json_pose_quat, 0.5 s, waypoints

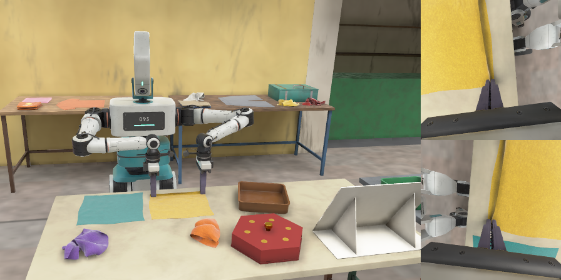R 356 24 813, 0 0 -100, 100 -2 0, 3. L 363 260 813, 0 0 -100, -100 1 0, 2. Base. Camera 2008 -117 1606, -93 23 -30, 23 97 4
{"right": {"position": [0.356, 0.024, 0.813], "rotation": [0.002, -0.713, -0.701, -0.001], "gripper": 0.003}, "left": {"position": [0.363, 0.260, 0.813], "rotation": [0.000, -0.704, 0.710, -0.001], "gripper": 0.002}, "base": [0.000, 0.000, 0.000]}

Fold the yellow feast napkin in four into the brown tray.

{"right": {"position": [0.362, 0.023, 0.830], "rotation": [0.001, -0.710, -0.704, 0.000], "gripper": 0.000}, "left": {"position": [0.369, 0.260, 0.830], "rotation": [-0.001, -0.703, 0.711, -0.001], "gripper": 0.000}}
